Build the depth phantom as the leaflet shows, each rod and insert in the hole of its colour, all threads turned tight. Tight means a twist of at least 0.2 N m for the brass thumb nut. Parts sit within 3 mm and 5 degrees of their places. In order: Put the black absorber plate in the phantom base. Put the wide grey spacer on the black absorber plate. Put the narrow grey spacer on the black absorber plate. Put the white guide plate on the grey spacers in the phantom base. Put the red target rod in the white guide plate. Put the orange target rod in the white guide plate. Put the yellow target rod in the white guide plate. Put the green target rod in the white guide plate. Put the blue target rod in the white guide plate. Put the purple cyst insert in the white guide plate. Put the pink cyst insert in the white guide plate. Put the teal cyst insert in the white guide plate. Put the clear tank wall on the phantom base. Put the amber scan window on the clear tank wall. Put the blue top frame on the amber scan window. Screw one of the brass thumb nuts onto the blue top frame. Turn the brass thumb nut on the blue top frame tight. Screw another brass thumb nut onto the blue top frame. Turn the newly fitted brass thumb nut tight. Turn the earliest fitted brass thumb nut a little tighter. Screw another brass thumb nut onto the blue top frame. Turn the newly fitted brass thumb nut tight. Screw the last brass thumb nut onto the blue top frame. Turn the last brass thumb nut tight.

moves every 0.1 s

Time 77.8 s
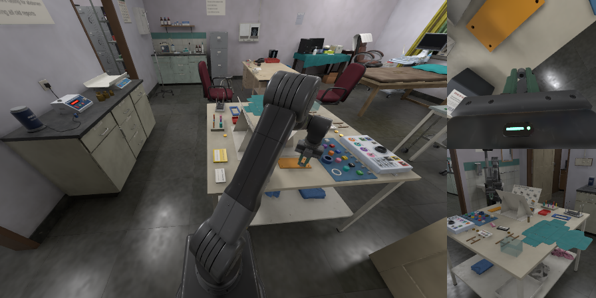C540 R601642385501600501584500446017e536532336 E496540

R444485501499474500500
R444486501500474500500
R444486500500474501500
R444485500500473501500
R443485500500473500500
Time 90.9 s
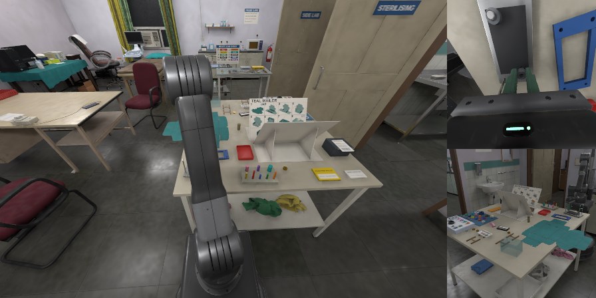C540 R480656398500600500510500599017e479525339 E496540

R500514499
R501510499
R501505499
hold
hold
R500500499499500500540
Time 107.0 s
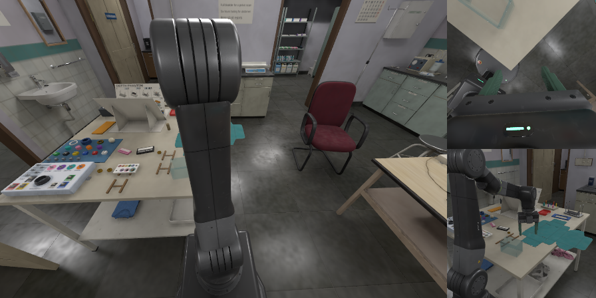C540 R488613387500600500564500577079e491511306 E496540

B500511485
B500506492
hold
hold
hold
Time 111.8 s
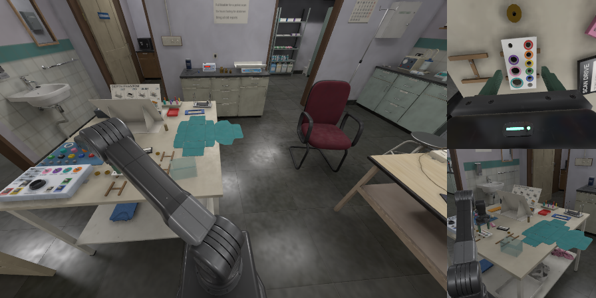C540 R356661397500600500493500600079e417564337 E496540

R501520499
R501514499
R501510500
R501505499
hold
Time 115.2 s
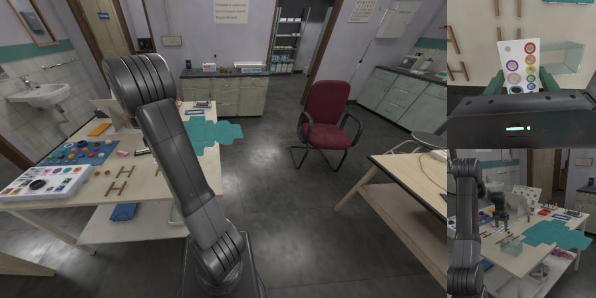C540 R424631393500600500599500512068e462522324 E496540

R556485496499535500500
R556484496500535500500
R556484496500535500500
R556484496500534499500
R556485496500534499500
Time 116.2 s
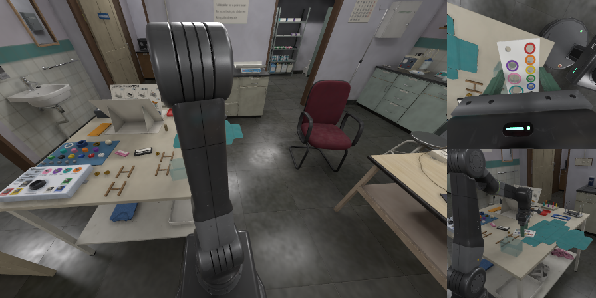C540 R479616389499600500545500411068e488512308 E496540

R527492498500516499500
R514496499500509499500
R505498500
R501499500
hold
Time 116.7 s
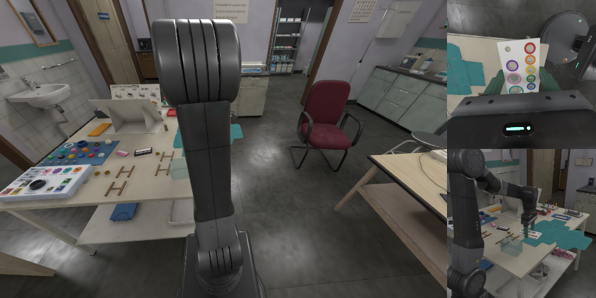C540 R489614388500600500524500403068e490512306 E496540

hold
hold
hold
R499500499
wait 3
B500499501
B500496506
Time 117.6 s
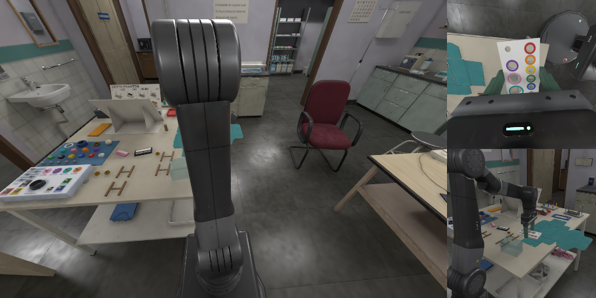C540 R489614388500600500524500403068e490512306 E496540

B500490513
B501484520
B502479526
R501500500 B502474533
B502470540
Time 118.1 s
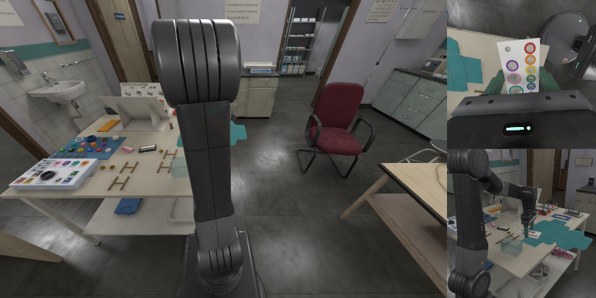C540 R489614388500600500524500403068e491512306 E496540

B503465546
B503460552
B504456557
B504452562
B505449567
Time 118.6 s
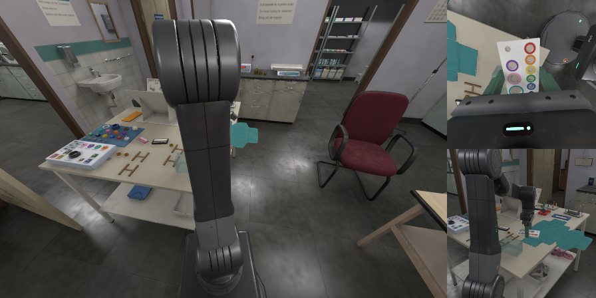C540 R489614388500600500524500403068e490512307 E496540

B506446571
B506443575
B506440578
B507438581
B508437583
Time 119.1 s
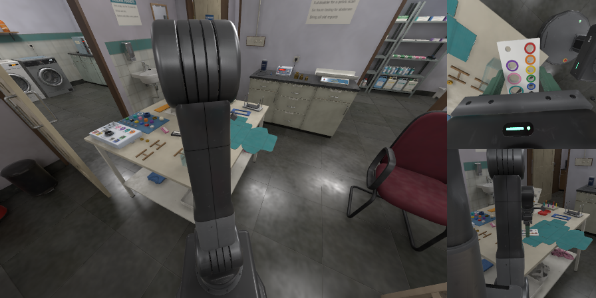C540 R489614388500600500524500403068e490512307 E496540

B508436584
B507435585
B507434586
B508434586
B508435586
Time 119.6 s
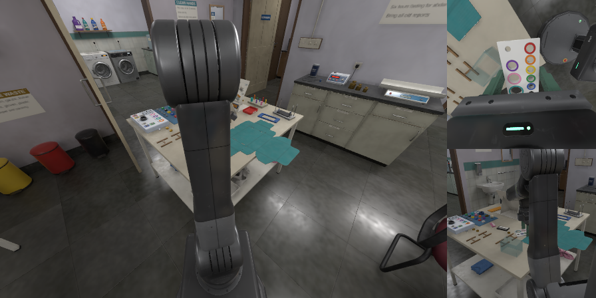C540 R489614388500600500524500403068e490512307 E496540

B507436584
B507437582
B507439580
B507441577
B506444574
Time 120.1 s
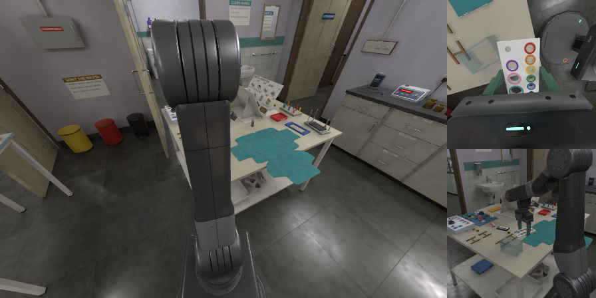C540 R489614388500600500524500403068e490512307 E496540

B505447570
B504450565
B504454560
B504458555
B504462550
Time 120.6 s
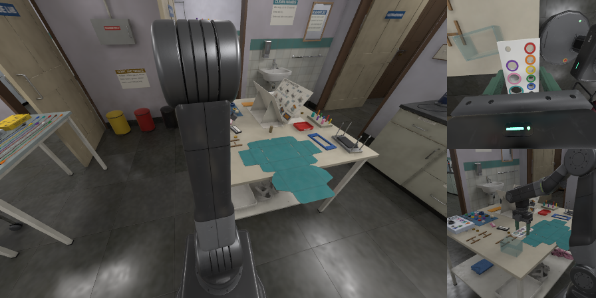C540 R489614388500600500524500403068e491512307 E496540

B503466544
B502471538
B501476531
B501481524
B501486517
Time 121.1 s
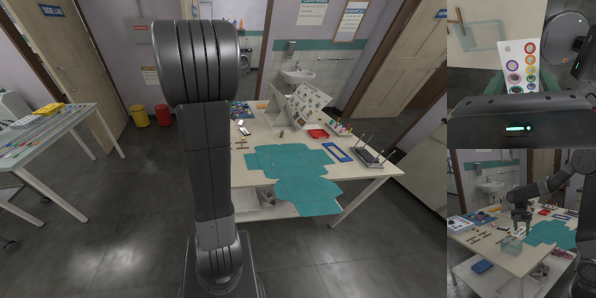C540 R489614388500600500524500403068e490512306 E496540

B500492511
hold
B500497501
B500493500
B500487500
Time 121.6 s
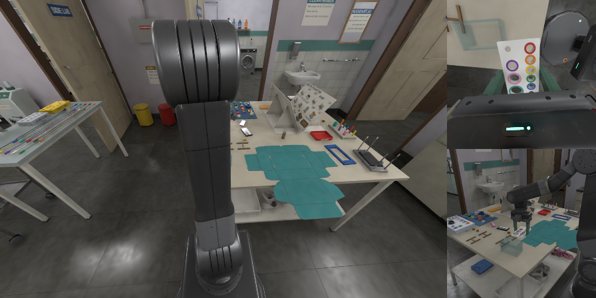C540 R489614388500600500524500403068e491512306 E496540

B499482499
B499477500
B499473500
B499468500
B499464500
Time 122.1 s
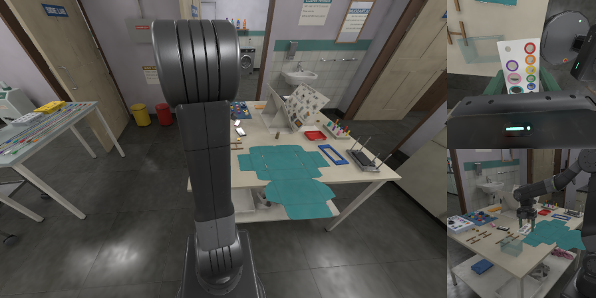C540 R489614388500600500524500403068e491512306 E496540

B498459500
B498455500
B498451500
B498447500
B498443500
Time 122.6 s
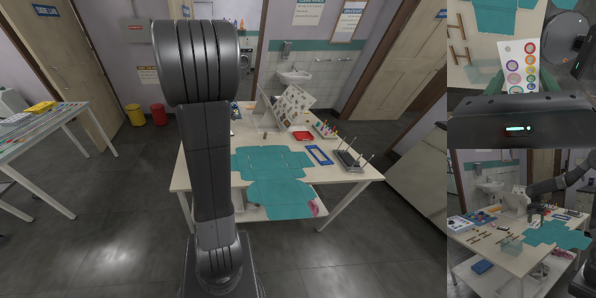C540 R489614388500600500524500403068e490512306 E496540

B498440500
B498437500
B498435500
B498432500
B497430500
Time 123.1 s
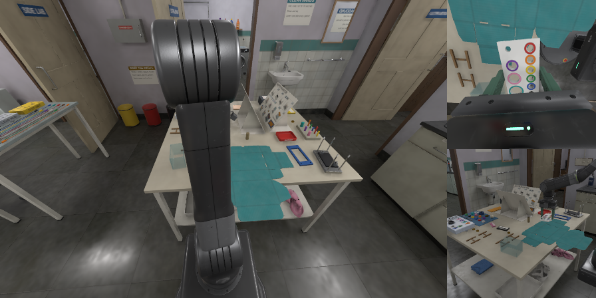C540 R489614388500600500524500403068e490512306 E496540

B497428500
B497426500
B498425500
B497425500
B497424500
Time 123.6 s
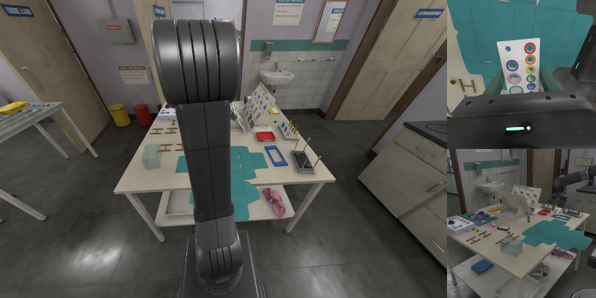C540 R489614388500600500524500403068e494512307 E496540

B497424500
B498424500
B497424499
B497425499
B497427500
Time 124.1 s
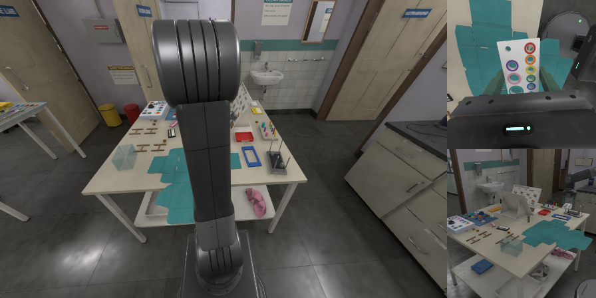C540 R489614388500600500524500403068e490512306 E496540

B498428500
B498430500
B498432500
B497434500
B497437500
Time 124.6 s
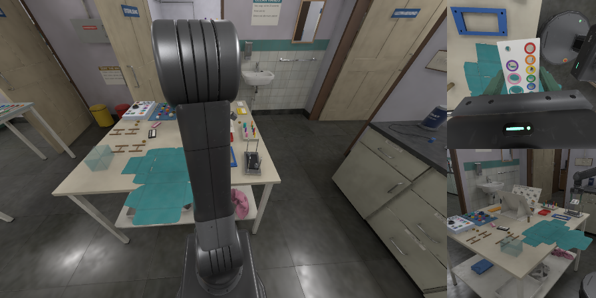C540 R489614388500600500524500403068e490512306 E496540

B498440500
B498443500
B498447500
B498451500
B499455500
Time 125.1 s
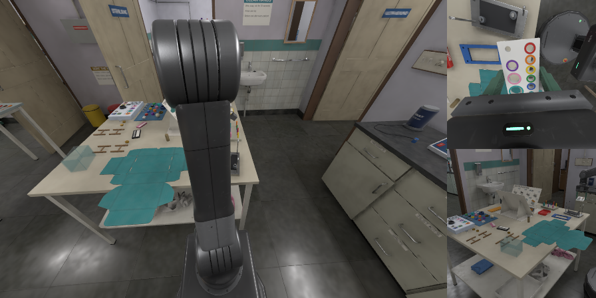C540 R489614388500600500524500403068e490512306 E496540

B499459500
B499463500
B499468500
B499472500
B499477500
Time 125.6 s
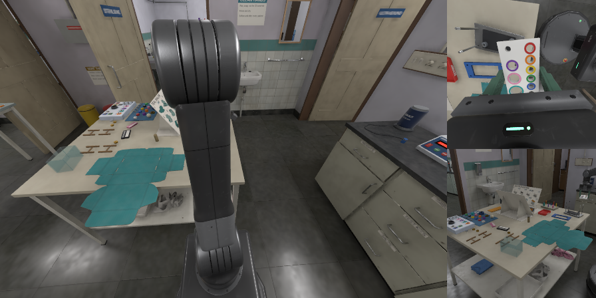C540 R489614388500600500524500403068e490512306 E496540

B499482500
B499488500
B500493500
B500496501
B500496504
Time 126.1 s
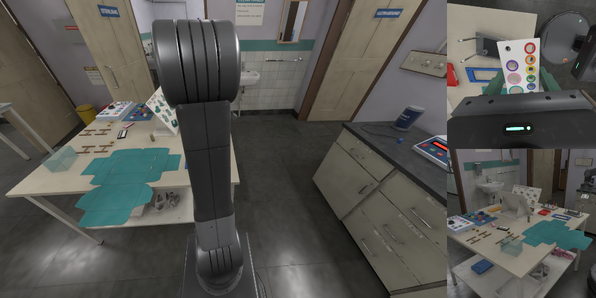C540 R489614388500600500524500403068e490512306 E496540

B499492510
B499487517
B499481524
B499475531
B499469538
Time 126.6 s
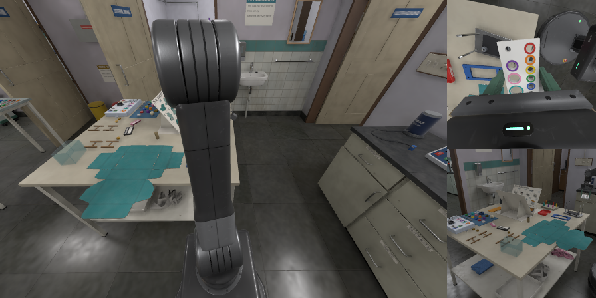C540 R489614388500600500524500403068e491512306 E496540

B499465544
B499460550
B499456556
B499452561
B499448566
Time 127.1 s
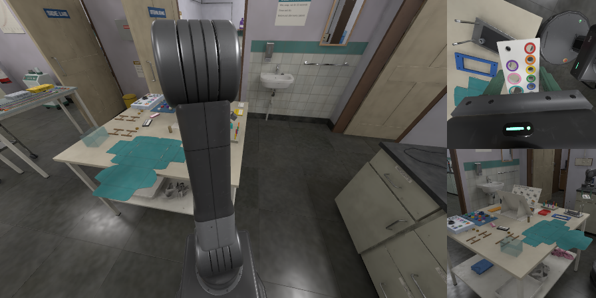C540 R489614388500600500524500403068e490512307 E496540

B499444570
B500441574
B500439577
B500436580
B500434582
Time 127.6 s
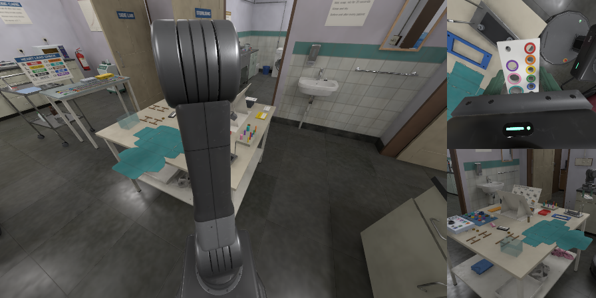C540 R489614388500600500524500403068e493512306 E496540

B500433584
B500433586
B501432586
B501432586
B500432585
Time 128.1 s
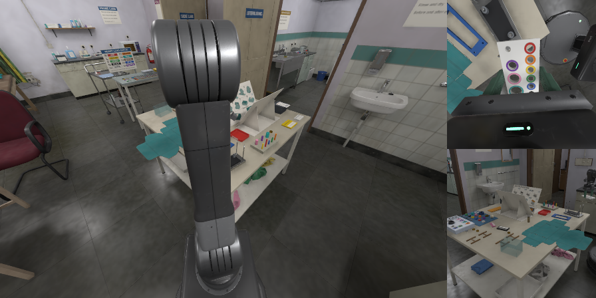C540 R489614388500600500524500403068e490512307 E496540

B500433584
B500435582
B500437580
B500439577
B500442574
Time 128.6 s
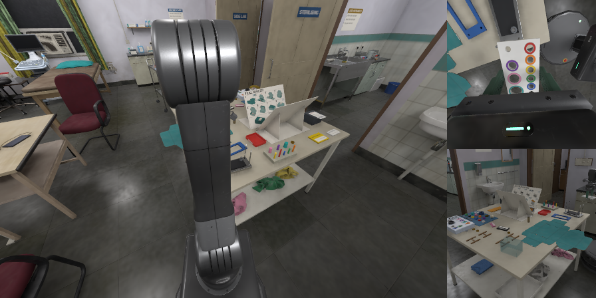C540 R489614388500600500524500403068e492512307 E496540

B500445569
B499448565
B499452560
B499457555
B499461549
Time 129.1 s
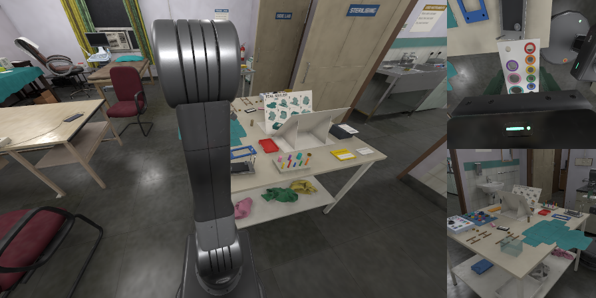C540 R489614388500600500524500403068e490512307 E496540

B499466543
B499471537
B499476530
B499481524
B499487517
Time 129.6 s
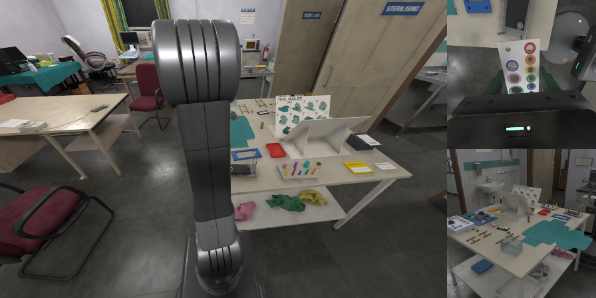C540 R489614388500600500524500403068e490512306 E496540

B499493509
hold
hold
hold
hold
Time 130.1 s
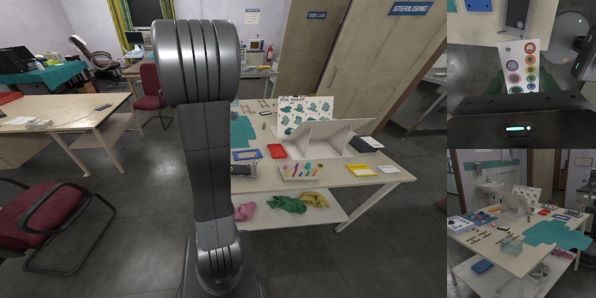C540 R489614388500600500524500403068e490512306 E496540

R508503501500502500500
R517507503500504500500
R529513507500507500500
R539517509500510500500
R545520511500512500500
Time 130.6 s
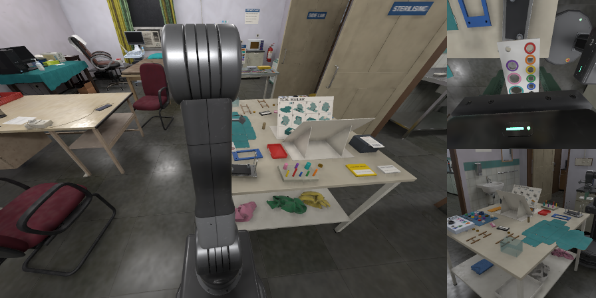C540 R500619391500600499515499401068e492513312 E496540

R546520511501512500500
R545522510501511499500
R542526509500511499500
R529536507500508499500
R516544504
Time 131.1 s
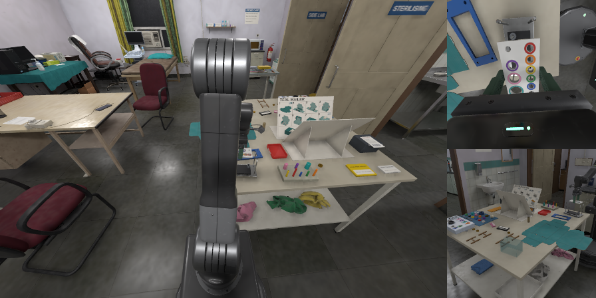C540 R522634396499600500495499400068e499518327 E496540

R505544501501501499500
R501539499
R500527499
R500516498
R499507499
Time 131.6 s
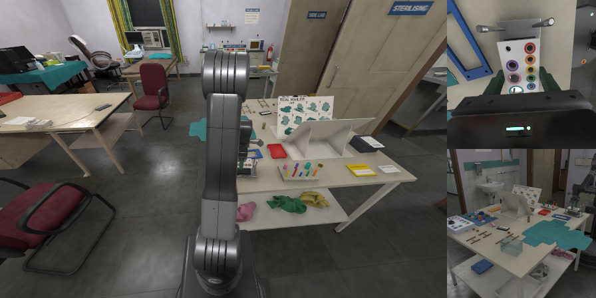C540 R524651396500600500494500400068e501524338 E496540

R499502499
hold
hold
R500502499
R500506499499500500500
R499508499
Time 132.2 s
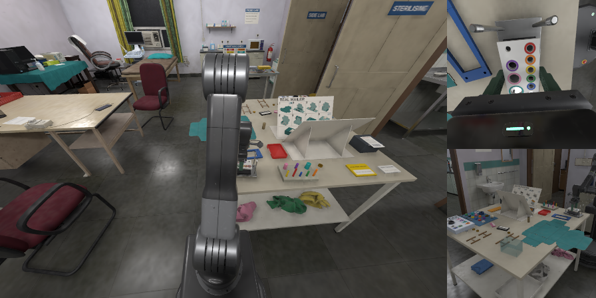C540 R523654396500600500494500400068e501525340 E496540

R499509499
R500509499
R500508499
R500504499
hold
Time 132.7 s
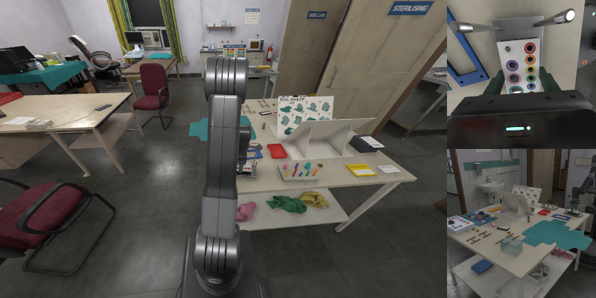C540 R523658396500600499494499400068e501527343 E496540

hold
R500500499500500500511
hold
hold
hold
R499495499
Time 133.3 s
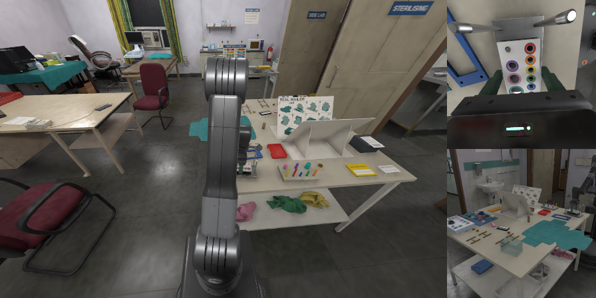C540 R523658396500600499494499400079e501527344 E496540

R499486499
R500473499
R500459498
R502451498500501500500
R506448498500502500500
